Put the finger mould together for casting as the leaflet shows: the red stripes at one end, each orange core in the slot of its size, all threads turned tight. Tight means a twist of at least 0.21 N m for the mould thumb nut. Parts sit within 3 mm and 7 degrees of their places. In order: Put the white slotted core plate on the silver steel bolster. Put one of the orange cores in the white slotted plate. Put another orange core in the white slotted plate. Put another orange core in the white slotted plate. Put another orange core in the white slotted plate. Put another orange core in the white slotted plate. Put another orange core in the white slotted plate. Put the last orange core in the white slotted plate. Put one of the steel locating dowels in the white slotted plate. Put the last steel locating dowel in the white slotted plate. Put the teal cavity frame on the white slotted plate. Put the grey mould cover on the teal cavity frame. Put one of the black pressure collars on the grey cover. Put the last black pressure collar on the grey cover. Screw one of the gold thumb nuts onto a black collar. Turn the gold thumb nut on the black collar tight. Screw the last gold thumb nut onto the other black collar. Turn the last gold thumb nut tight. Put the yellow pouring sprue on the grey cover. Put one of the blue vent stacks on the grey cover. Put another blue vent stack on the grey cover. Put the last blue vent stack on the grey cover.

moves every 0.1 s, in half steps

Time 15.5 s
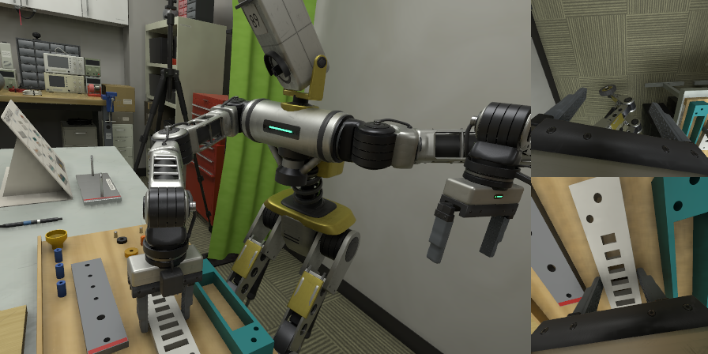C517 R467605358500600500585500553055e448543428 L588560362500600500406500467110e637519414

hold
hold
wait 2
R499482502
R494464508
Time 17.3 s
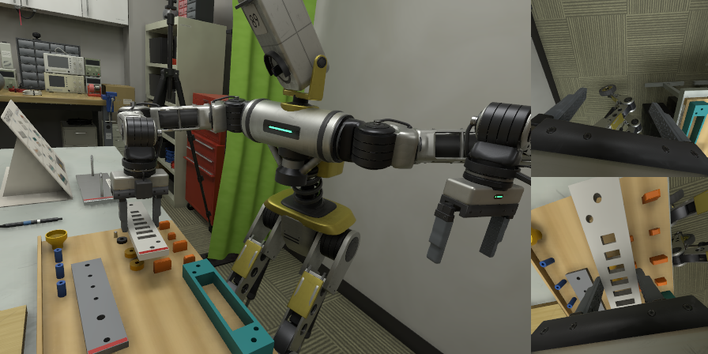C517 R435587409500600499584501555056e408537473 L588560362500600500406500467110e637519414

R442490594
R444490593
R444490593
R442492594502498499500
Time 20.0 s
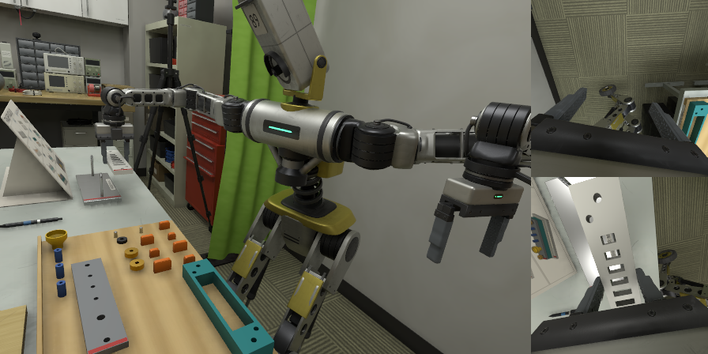C517 R377581504500600500582500557056e432524552 L588560362500600500406500467110e637519414

R488500501
R473500506
R455502509500498500500
R443504512
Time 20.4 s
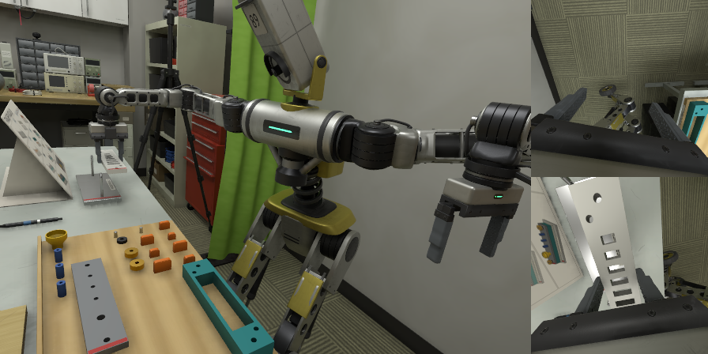C517 R370581506501600500582499558056e429525549 L588560362500600500406500467110e637519414

R437506512
R439504513501500502500
R453502510
R469502507
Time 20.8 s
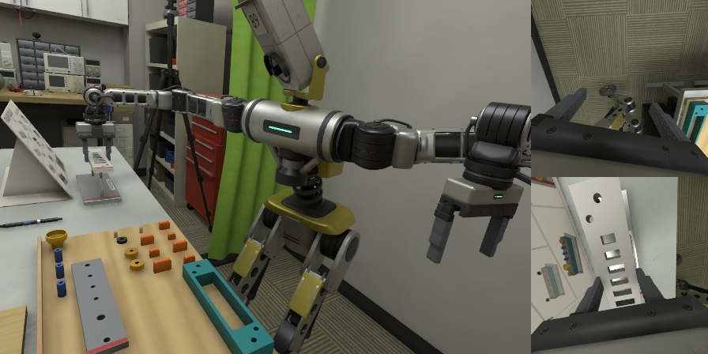C517 R359582508500600500582500558056e423527543 L588560362500600500406500467110e637519414

R484500503
R494500502
hold
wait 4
R500500500
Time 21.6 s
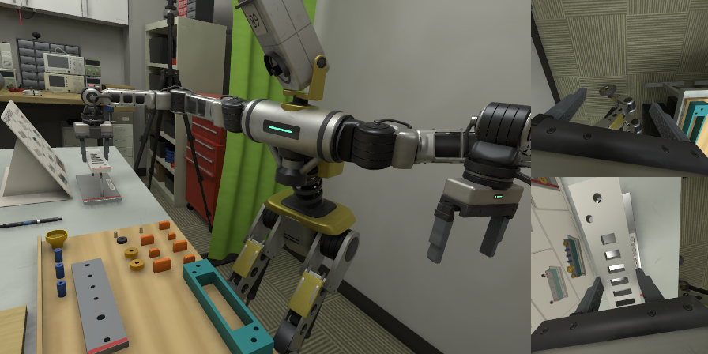C517 R358582508500600500582500558056e422527542 L588560362500600500406500467110e637519414

R498504501
R498506501
R500508500
R500510500
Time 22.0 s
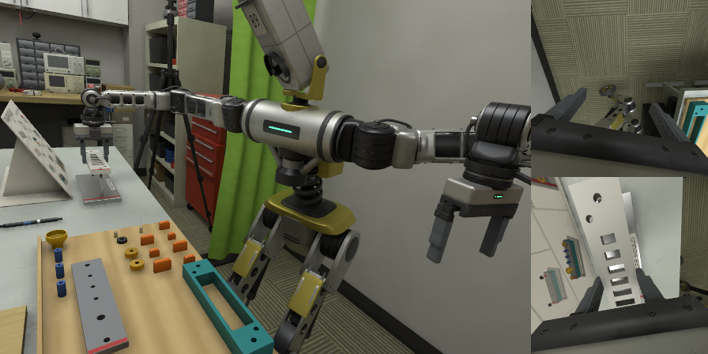C517 R357584509500600500582500558056e422527542 L588560362500600500406500467110e637519414

R500510500
R500506500
hold
hold
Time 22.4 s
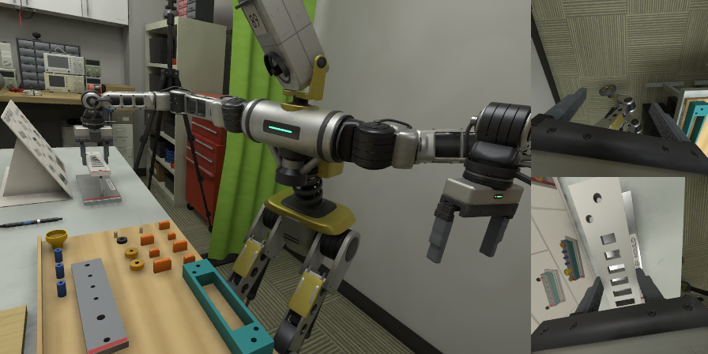C517 R357585509500600500582500558056e422527542 L588560362500600500406500467110e637519414

R500512500
R500526500
R500536500
R500538500
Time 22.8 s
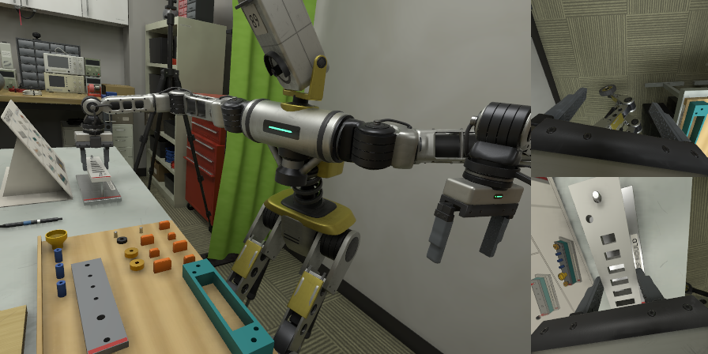C517 R357591509500600500582500558056e421527541 L588560362500600500406500467110e637519414

R500540500
R502540499
R502540499
R500540500
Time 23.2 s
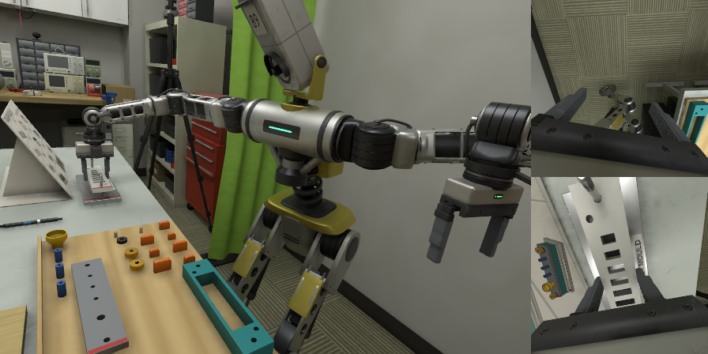C517 R358600509500600500582500558056e420528540 L588560362500600500406500467110e637519414

R500534500
R500524500
R501512502
hold
hold
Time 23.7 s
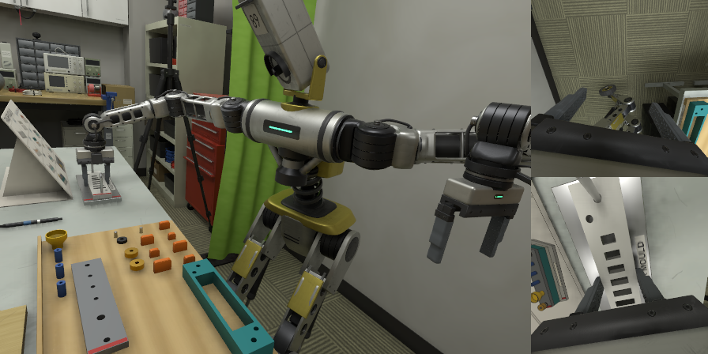C517 R358605509500600500582500558056e420529539 L588561362500600500406500467110e637519414

R500500500
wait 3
R500500500500500500510
hold
hold
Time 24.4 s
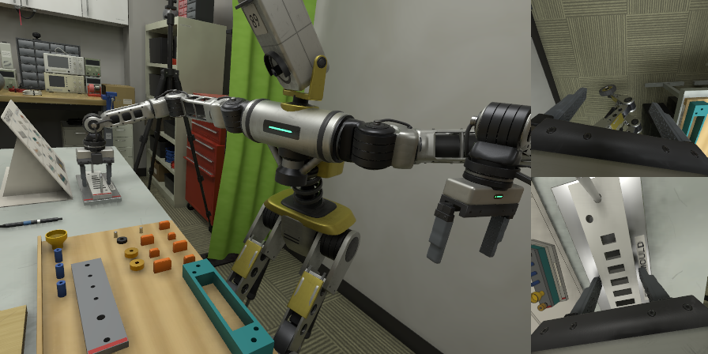C517 R358605509500600500582500558066e420529539 L588560362500600500406500467110e637519414

R500488500
R503470497
R519458478
R539456455500500500486
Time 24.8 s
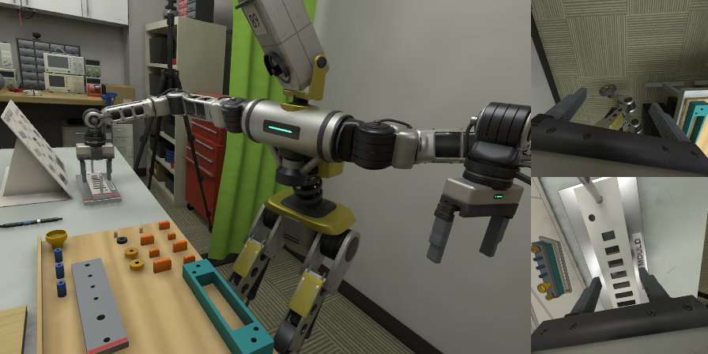C517 R359599507500600500582500558066e421528541 L588560362500600500406500467110e637519414

R556466436
R565480423
R568492418
R570498417
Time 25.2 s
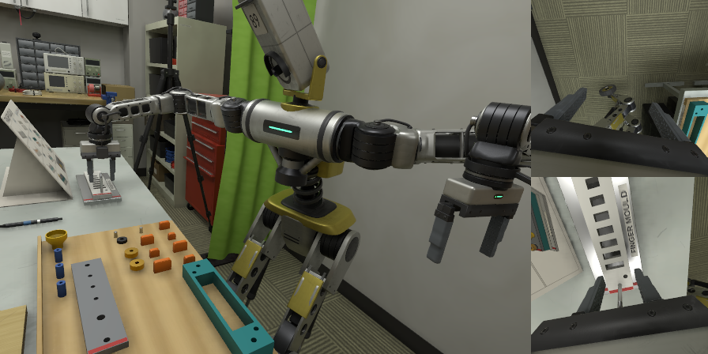C517 R372594491499600500582500558052e422527542 L588560362500600500406500467110e637519414

R570500419
R570500417
R570500417
R570500417
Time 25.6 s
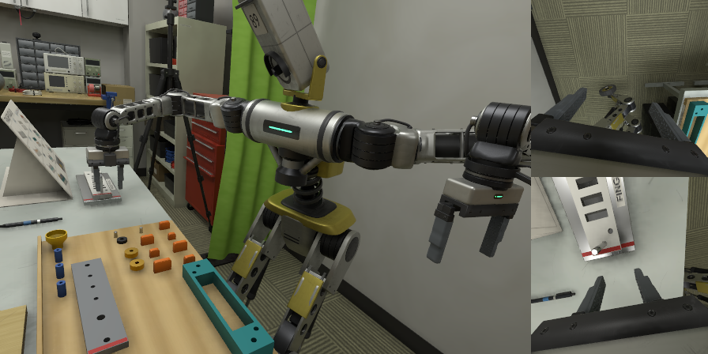C517 R387594474500600500582500558052e419529538 L588560362500600500406500467110e637519414

R570500419
R570500419
R570500419e469518442
R570498417
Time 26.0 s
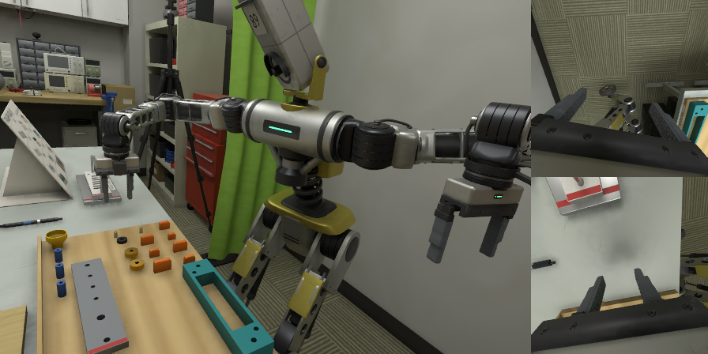C517 R402594456500600500582500558052e412533527 L588560362500600500406500467110e637519414

R570498417
R570500417
R570500417
R570500417
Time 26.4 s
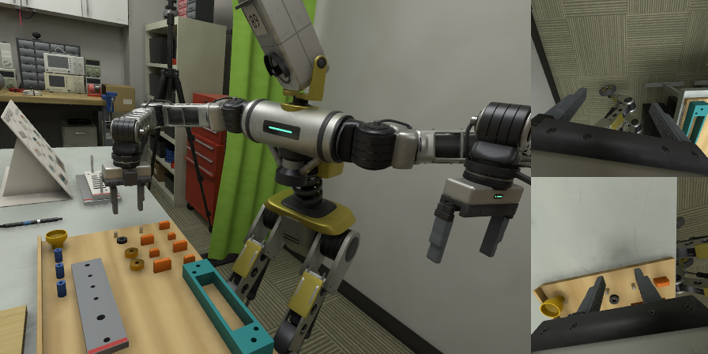C517 R417594439500600500581500558052e407538510 L588560362500600500406500467110e637519414

R570500419
R570500419
R570498417e503510397
R568498418
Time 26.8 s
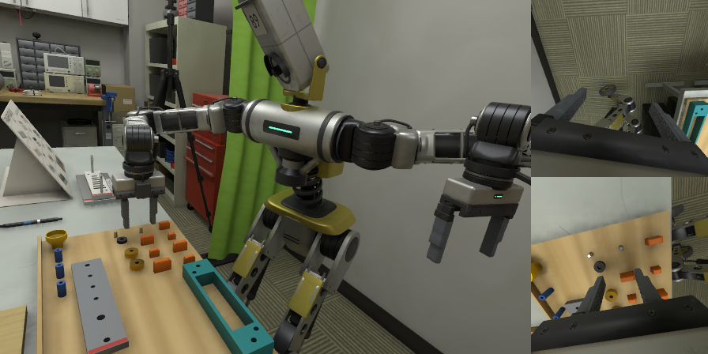C517 R432594421500600501582500558052e406542488 L588560362500600500406500467110e637519414

R568500420
R569502422
R564502425
R559504431
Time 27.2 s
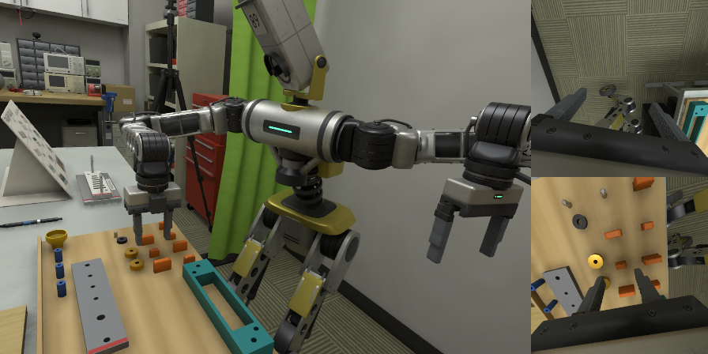C517 R446594404500600501582500558052e411544467 L588560362500600500406500467110e637519414

R545508447
R529512464
R514510483
R505504494
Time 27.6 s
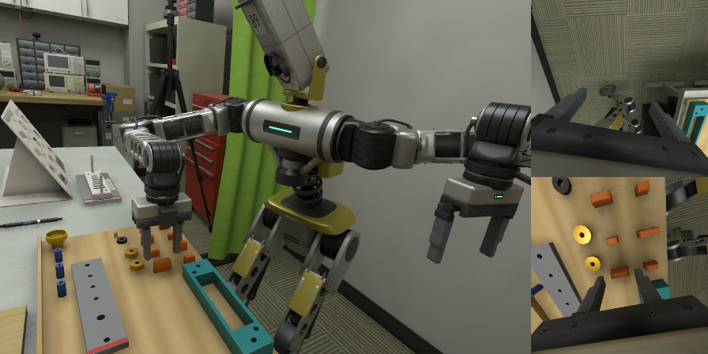C517 R453596396500600501582500558052e416545458 L588560362500600500406500467110e637519414

hold
R500500500
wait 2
R502512499500502500500
R502526499
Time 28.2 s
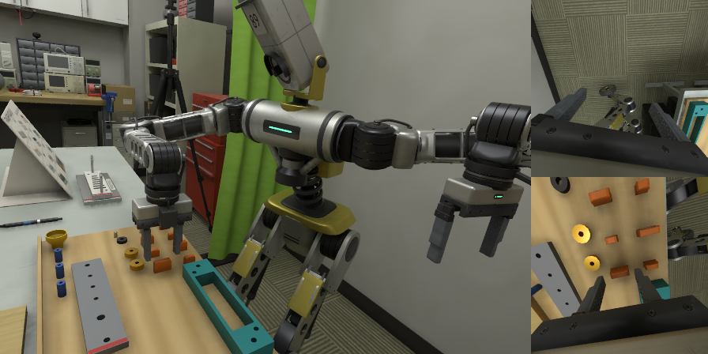C517 R453597396500600500582500557052e416546458 L588560362500600500406500467110e637519414

R502530499
R500528500
R500520500
R500510500
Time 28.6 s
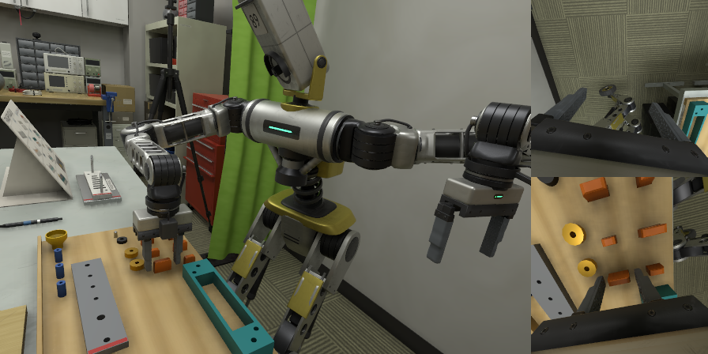C517 R453603396500600500582500557052e417549458 L588560362500600500406500467110e637519414

hold
hold
R500500500498500501472
hold
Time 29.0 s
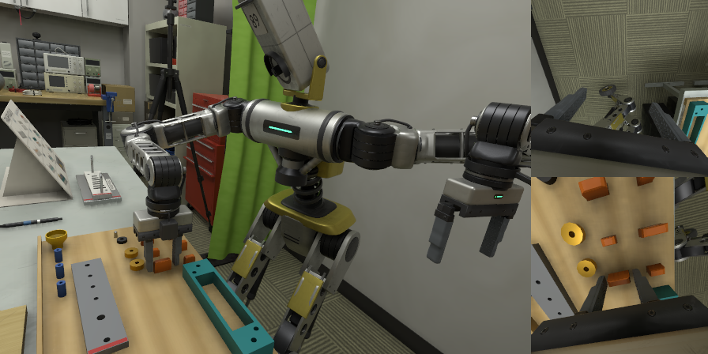C517 R453603396500600499582501557035e417549458 L588560362500600500406500467110e637519414

hold
R500500500
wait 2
R500482500
R495464504
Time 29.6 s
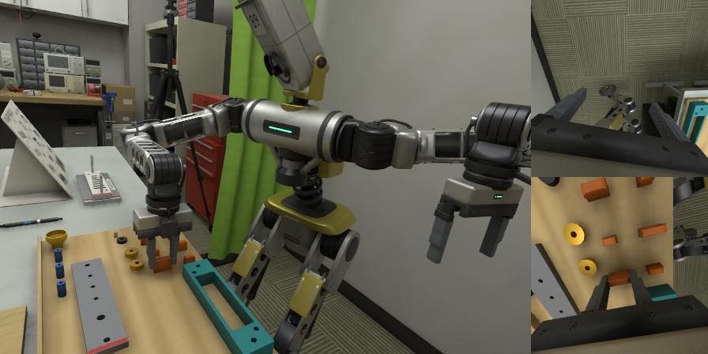C517 R453600396500600499582501557035e416548458 L588560362500600500406500467110e637519414

R481450522
R463448544
R443454562
R434466575
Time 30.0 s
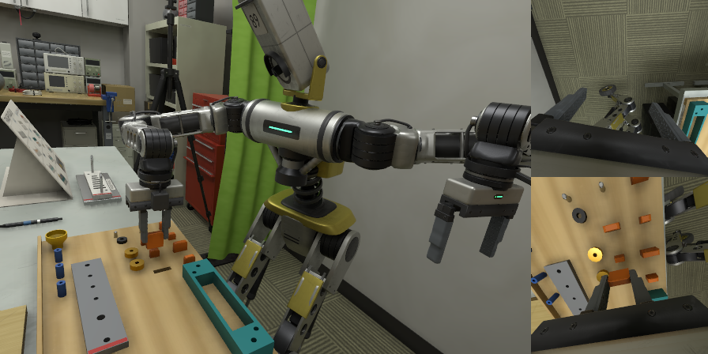C517 R444590406499600499582501557035e411543467 L588560362500600500406500467110e637519414

R430478581502500499500
R430484581
R430486581
R428484581
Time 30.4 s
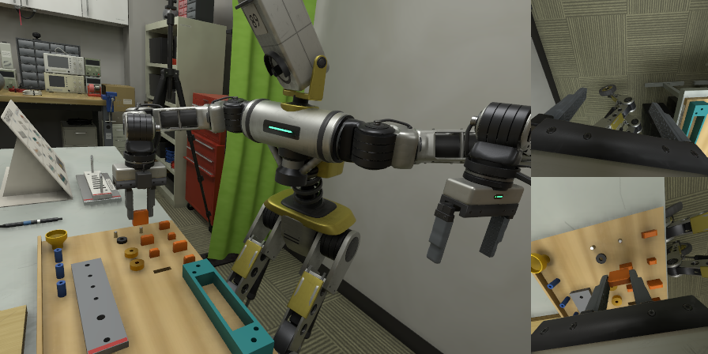C517 R429587424500600499582501557035e405540489 L588560362500600500406500467110e637519414

R428484581
R428486581
R430486581
R428486581
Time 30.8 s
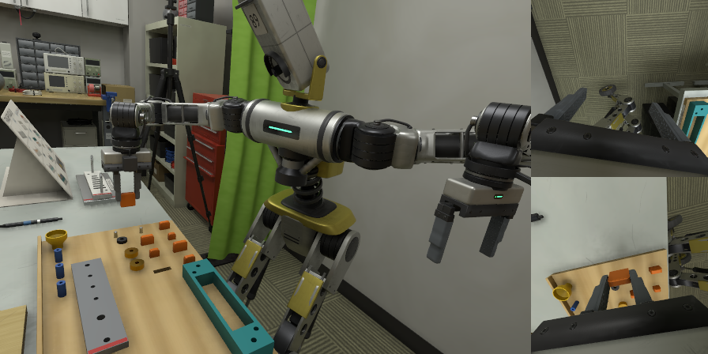C517 R414584441500600499582500557035e407536510 L588560362500600500406500467110e637519414

R428484581
R428484583
R428484583
R430486581
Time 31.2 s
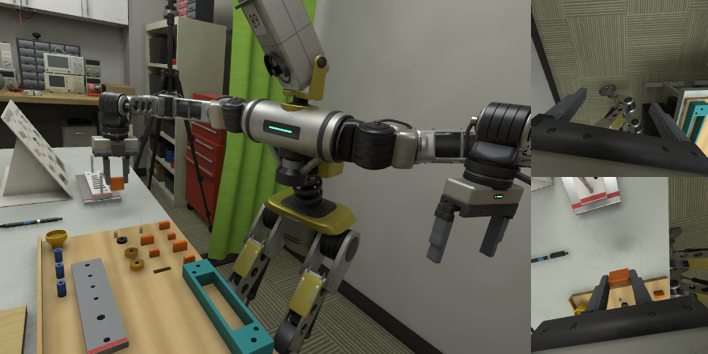C517 R399580459500600499582500557035e413531528 L588560362500600500406500467110e637519414

R430486581
R428484581
R428484581
R428486581
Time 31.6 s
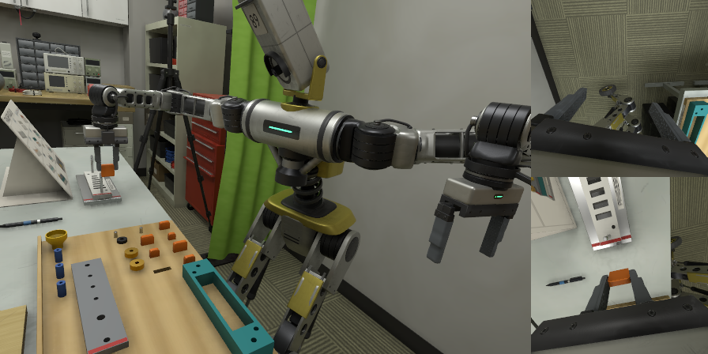C517 R383577476500600499582500557035e419528538 L588560362500600500406500467110e637519414

R430486581
R431492578
R440520567
R455550553
